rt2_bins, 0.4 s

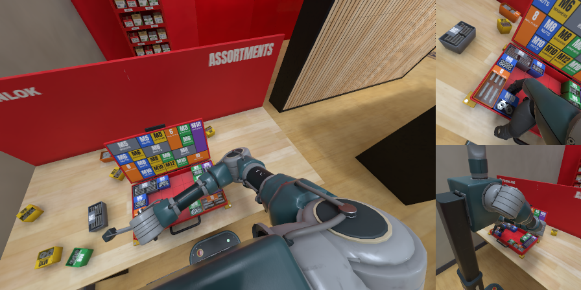R 270 187 51, -30 17 -94, 95 1 -31, 80, tips 15 -1 124, 23 94 125, 6 94 125, -10 41 64, -22 40 57. Base. Head -20 55. Camera 121 -26 712, 54 -19 -82, -34 -94 0

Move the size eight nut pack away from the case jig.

0 132 119 162 136 123 142 50 128 128 128 128 128 128 128 128 128 128 128 129 128 128 128 128 128 128 128 128
